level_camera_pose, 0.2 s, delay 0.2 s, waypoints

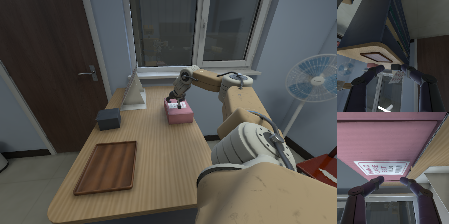R 39 383 776, -12 72 69, -99 -4 -13, 35, tips 0 -28 146, 0 24 146. L -497 358 67, 32 59 74, -95 16 27, 38, tips 0 27 146, 0 -27 147. Base. Head -60 30. Camera 1345, 0 51 86, 100 0 0
R510596444488572569401496487035t500500500i500500500 L376589267532559574405516527038t500500500i500500500 B500500500 E500500

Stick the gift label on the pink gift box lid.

R509597442493572569401503487031t500503499i500493498 L376590267532559574405516527038t500499499i500500499 E501500
